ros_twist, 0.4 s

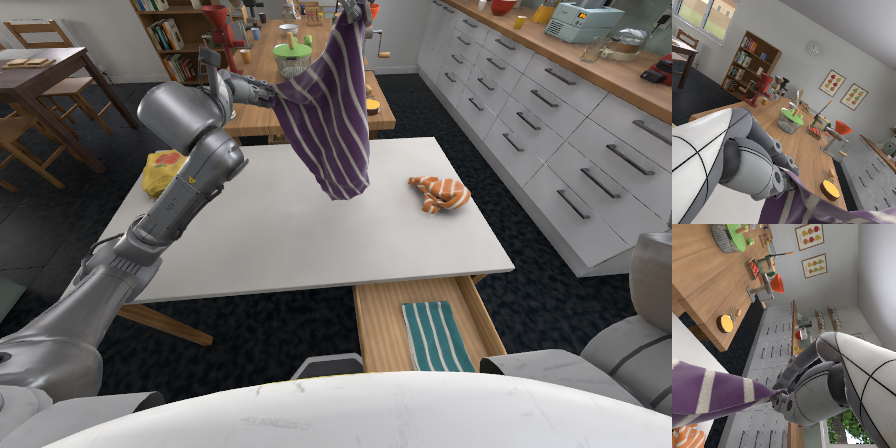R 661 -87 1326, 3 -65 -76, 97 -17 18, 0, tips 19 50 132, 25 63 136, 7 61 134, -11 57 131. L 672 97 1192, 55 -75 -37, -82 -56 -9, 0, tips 18 -46 135, 26 -55 136, 8 -54 137, -11 -51 131. Base. Camera 130 -5 1414, 60 -5 -80, -9 -100 0

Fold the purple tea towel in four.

right_twist: {linear: {x: -0.013, y: -0.030, z: -0.015}, angular: {x: 0.33, y: -0.19, z: 0.08}}
right_gripper: {position: 0.000}
right_thumb: {thumb_x: 0.000, thumb_y: 0.000, thumb_z: 0.000}
right_index: {index_x: 0.000, index_y: 0.000, index_z: 0.000}
right_middle: {middle_x: 0.000, middle_y: 0.000, middle_z: 0.000}
right_ring: {ring_x: 0.000, ring_y: 0.000, ring_z: 0.000}
left_twist: {linear: {x: 0.018, y: 0.020, z: 0.061}, angular: {x: 0.32, y: 0.14, z: -0.48}}
left_gripper: {position: 0.000}
left_thumb: {thumb_x: 0.000, thumb_y: 0.000, thumb_z: 0.000}
left_index: {index_x: 0.000, index_y: 0.000, index_z: 0.000}
left_middle: {middle_x: 0.000, middle_y: 0.000, middle_z: 0.000}
left_ring: {ring_x: 0.000, ring_y: 0.000, ring_z: 0.000}
cmd_vel: {linear: {x: 0.000, y: 0.000}, angular: {z: 0.000}}
